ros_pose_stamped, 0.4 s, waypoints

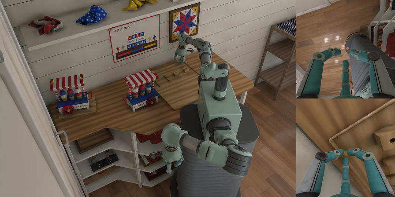R 132 -850 43, 6 -10 -99, 53 85 -5, 12, tips 0 -14 146, 11 7 145, -13 7 146. L 304 335 278, 0 0 -100, 69 -73 0, 30, tips 0 23 147, 20 -11 146, -20 -12 147. Base. Camera 374 1053 1395, 2 -73 -68, -100 1 -4
right_pose: {position: {x: 0.1325, y: -0.8503, z: 0.0434}, orientation: {x: 0.273, y: 0.960, z: -0.040, w: 0.043}}
right_gripper: {position: 0.0117}
right_thumb: {thumb_x: 0.0000, thumb_y: -0.0137, thumb_z: 0.1456}
right_index: {index_x: 0.0115, index_y: 0.0066, index_z: 0.1455}
right_middle: {middle_x: -0.0128, middle_y: 0.0071, middle_z: 0.1456}
left_pose: {position: {x: 0.3036, y: 0.3352, z: 0.2783}, orientation: {x: -0.929, y: -0.370, z: 0.000, w: 0.002}}
left_gripper: {position: 0.0300}
left_thumb: {thumb_x: 0.0000, thumb_y: 0.0228, thumb_z: 0.1467}
left_index: {index_x: 0.0199, index_y: -0.0110, index_z: 0.1465}
left_middle: {middle_x: -0.0202, middle_y: -0.0119, middle_z: 0.1469}
base: {forward: 0.0000, left: 0.0000, turn_left: 0.000}

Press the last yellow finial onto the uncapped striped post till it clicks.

right_pose: {position: {x: 0.1332, y: -0.7720, z: 0.1805}, orientation: {x: 0.123, y: 0.991, z: -0.028, w: 0.039}}
right_gripper: {position: 0.0000}
right_thumb: {thumb_x: 0.0000, thumb_y: -0.0029, thumb_z: 0.1404}
right_index: {index_x: -0.0024, index_y: -0.0014, index_z: 0.1375}
right_middle: {middle_x: 0.0014, middle_y: -0.0008, middle_z: 0.1376}
left_pose: {position: {x: 0.3032, y: 0.3356, z: 0.2785}, orientation: {x: -0.929, y: -0.370, z: 0.000, w: 0.001}}
left_gripper: {position: 0.0302}
left_thumb: {thumb_x: 0.0000, thumb_y: 0.0226, thumb_z: 0.1468}
left_index: {index_x: 0.0195, index_y: -0.0109, index_z: 0.1465}
left_middle: {middle_x: -0.0195, middle_y: -0.0118, middle_z: 0.1469}
